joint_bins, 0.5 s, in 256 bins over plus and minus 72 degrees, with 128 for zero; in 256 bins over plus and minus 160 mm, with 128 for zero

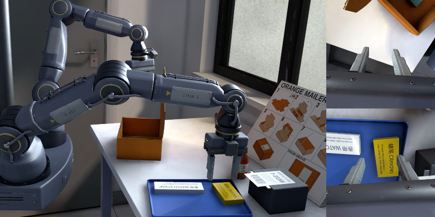R joints 6 56 6 40 -24 85 -99, 649 -291 862, -1 1 -100, 99 15 -1, 61. L joints 12 8 18 98 -19 73 -48, 425 251 973, 8 -7 -99, -84 -54 -3, 44. Torso joints 399. Base. Camera 389 -1244 1328, 8 96 -28, 100 -7 5

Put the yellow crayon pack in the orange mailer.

128 134 128 116 128 133 125 143 128 128 128 128 128 128 128 103 128 128 128 128
